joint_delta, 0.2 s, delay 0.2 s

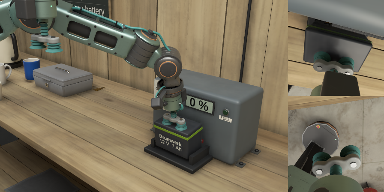R joints 151 -9 60 77 63 -67 125, 459 58 369, 0 0 -100, 79 -61 0, 40. L joints 115 -7 -9 54 -2 -53 50, 747 251 112, 16 16 -97, 71 -70 0, 0. Torso joints 670. Camera 621 -578 510, 4 93 -35, 100 -4 1

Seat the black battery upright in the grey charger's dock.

R501505506507502504504500 L470516487438500478488500
